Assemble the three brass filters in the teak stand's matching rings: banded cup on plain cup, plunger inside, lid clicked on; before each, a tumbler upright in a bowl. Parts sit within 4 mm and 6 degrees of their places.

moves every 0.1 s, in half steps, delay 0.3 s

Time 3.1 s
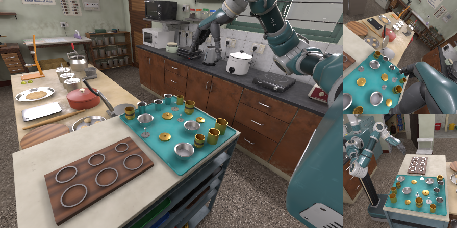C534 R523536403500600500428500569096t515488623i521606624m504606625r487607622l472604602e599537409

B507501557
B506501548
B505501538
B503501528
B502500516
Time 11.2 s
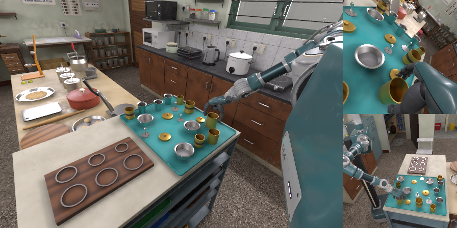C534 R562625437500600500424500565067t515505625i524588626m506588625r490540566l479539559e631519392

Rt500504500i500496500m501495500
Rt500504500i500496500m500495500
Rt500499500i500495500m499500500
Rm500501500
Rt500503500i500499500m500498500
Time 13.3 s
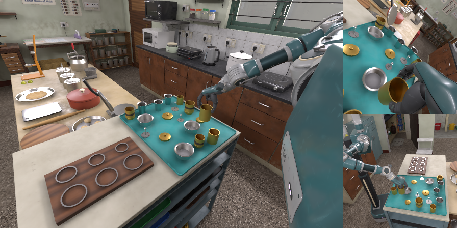C534 R544607426501600500428501570053t515512624i524580625m506579625r490542557l479541552e629515394

R405502442502504501500
R405502442500504500500
R407502443500506500500
R407502443500506500500
R407502443502506501500
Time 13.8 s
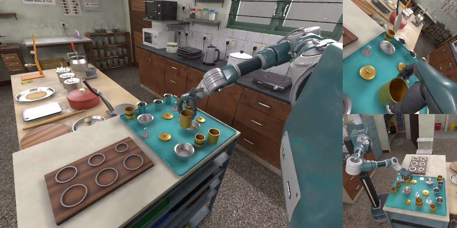C534 R517608412500600500432501573053t515512624i524580625m506579625r490542556l478542551e610529407

R405502442502506501500e385542518
R405502442500506500500e382538508
R407502443500504500500
R407504441500504500500
R407500443502506501500
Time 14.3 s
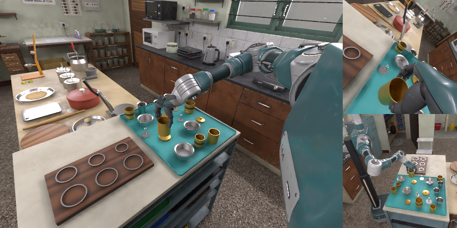C534 R491609397500600500436500577053t515512624i524580625m506579625r490542556l478542551e579542413

R407500443502506501500
R407502441500506500500
R407502441500506500500
R405502442502506501500
R405502442502504501500
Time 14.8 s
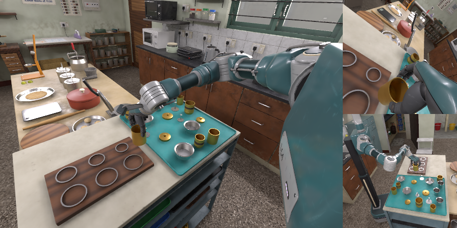C534 R465611382501600500440501580053t515512624i524580625m506579625r490542556l478542551e548551407

R407502443499504502500
R407500443499506502500
R407500443501506503500
R406502440502506501500
R407504441502506501500
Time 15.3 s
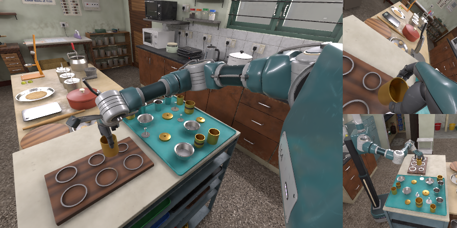C534 R439612367501600499445501583053t515512624i524580625m506579625r490542556l478542551e522555391

R407506443
R412510447501504503500
R433516458499504502500
R459520473499504502500
R483514489
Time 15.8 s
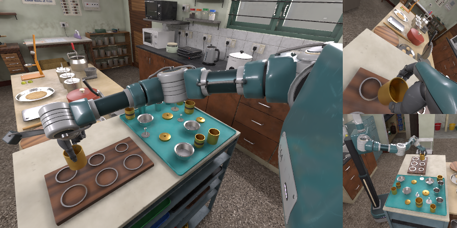C534 R413614353501600500449501586053t515512624i524580625m506579625r490542556l478542551e501553364

hold
R501500503
hold
hold
R503498497
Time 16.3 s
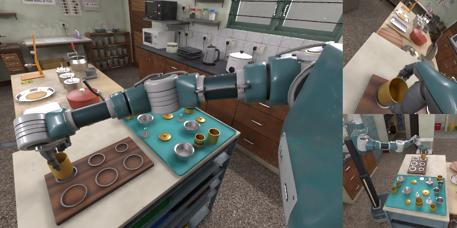C534 R407617349501600499451501587053t515512624i524580625m506579625r490542556l478542551e498554355

hold
R505502498
R507512499e497498497
R507518499e497494497
R504514500
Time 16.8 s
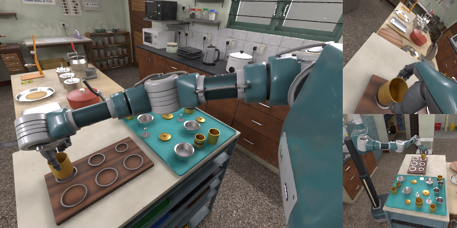C534 R407617349501600500450501587053t515512624i524580625m506579625r490542556l478542551e498554355

R503510499
R503510497
R503508497t502519498
hold
hold
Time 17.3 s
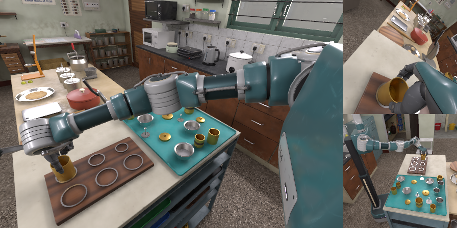C534 R408621349500600500450501587053t515512624i524580625m506579625r490542556l478542551e498554355

hold
hold
R503500499
R504500500
hold
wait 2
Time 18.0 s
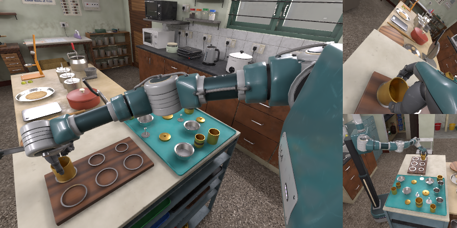C534 R408622349500600500450501587053t516512624i524580625m506579625r490542556l478542551e498554355

R503502499t500509499i500495500m500495499
Rt499500500i500499500m500499500
Rt500499500i500501500m500501500
Rt500499500i500502500m500502500
Rt500499500i500503500m500503500
R503496497t500498500i500503500m500503500
R503478497502502501500t500494500i500507500m500508500r500500503l500499503
R506460500502506501500t500496500r500499504
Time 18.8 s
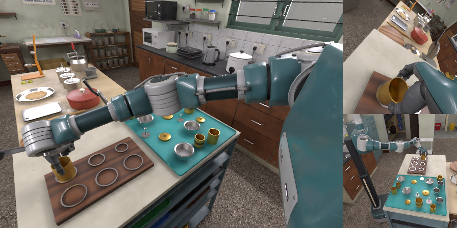C534 R408623350501600500450501587057t516509624i524582625m506581625r490542556l478542551e498554355

R529464509502518501500r500497504l501498506
R554478520500528500500m500501500r500499505l500499503
R579488528500530500500r500499505l500500503
R596492535500530500500r500501503l500500502
R605498538501532498500r500500502
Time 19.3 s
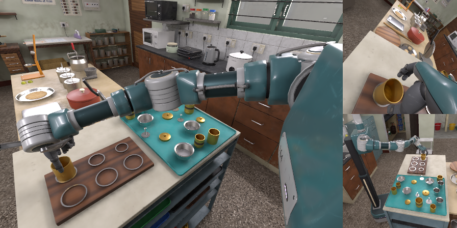C534 R412616351500600501459499591069t515504624i524589625m506589625r490540561l478540556e499552361

R605500538501534498500r500500502e540494566
R602500537501536498500l501500501e534478559
R602498537501538498500e534474555
R604500536499538497500e537470554
R604498536499536497500l500499501e535458551
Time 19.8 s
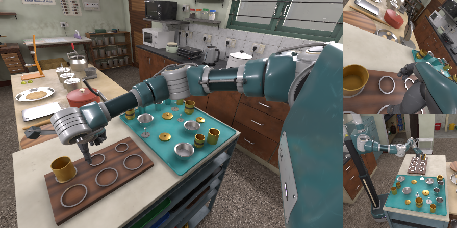C534 R438615361499600501487499599069t515504624i524589625m506589625r490540566l478540558e511551381

R603498538501536498500e538448550
R603498538501538498500e535446542
R604500536499538497500e541446543
R604500536499538497500e548462541
R603498538501538498500e553472539
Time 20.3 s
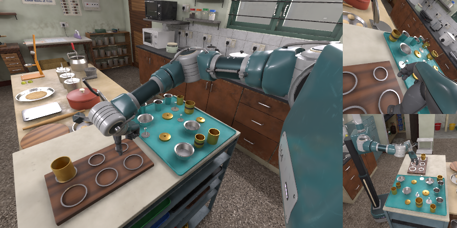C534 R465615371499600501521500598069t515504624i524589625m506589625r490540566l479539560e521539395

R603498538501538498500e561478540
R604498536499536497500
R604500536499536497500
R602498537501538498500
R602498535501538498500
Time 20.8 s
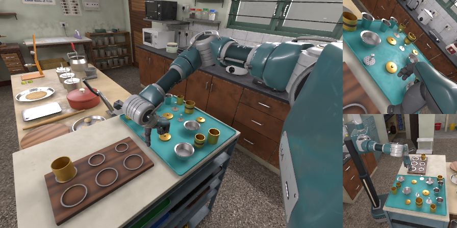C534 R493615381499600501553500585069t515504624i524589625m506589625r490540566l479539560e537532406

R600498534501536498500
R600500534500536500500
R602500535500536500500
R602498535501536498500
R600498534501534498500
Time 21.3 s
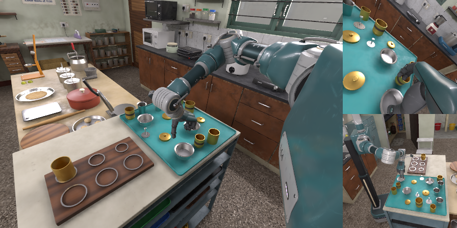C534 R520615391500600500579500562069t515504624i524589625m506589625r490540566l479539560e564532414

R599500534500532500500
R593506531500532500500
R583512529501532498500
R554514520501526498500
R527514509502518501500
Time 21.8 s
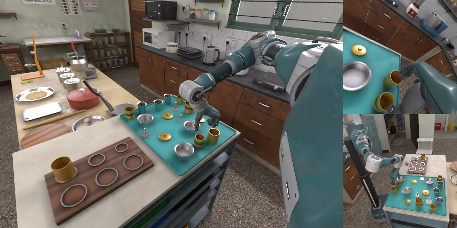C534 R548615401500600500594500534069t515504624i524589625m506589625r490540566l479539560e594532412

R509510499502510501500
R503502497501504498500
R499498497
hold
R499502497t500503500i500497500m500497500
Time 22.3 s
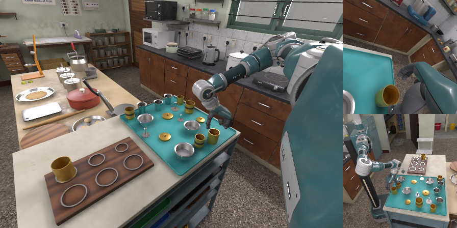C534 R558618405500600500599500516069t515504624i524589625m506589625r490540566l479539560e601532410

R498520495499500502500i500498500m500498500
R494538493t500509500i499496500m500496499r500500498l500501498
R493544495t500501500i500499500m500499500r500500499l501500500
R495538496t500507500i500495500m500496500r500500499l500500499
R499522497t499498500i501500500m500500501r500500501l500500501
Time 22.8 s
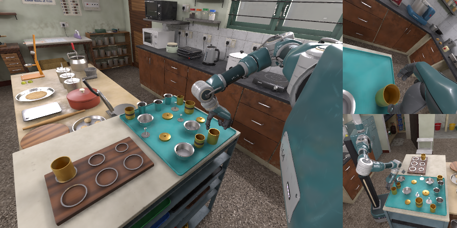C534 R557621404500600500599500516065t516507624i524587625m506587625r490540566l479539560e598533411

Ri500501500
Ri500502500
hold
hold
hold
